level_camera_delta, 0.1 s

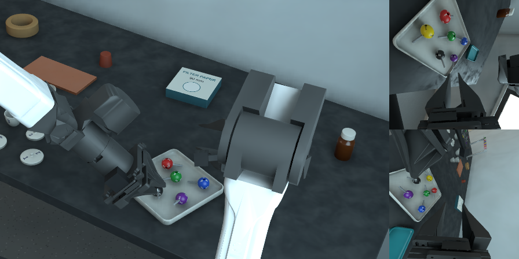R 72 710 890, -51 40 76, 6 -87 49, 38. L -4 787 843, 70 71 -4, 71 -69 13, 18. Camera 852, 5 61 79, 100 -8 0

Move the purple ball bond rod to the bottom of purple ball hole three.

R500501498509496505500 L510519495512519502500
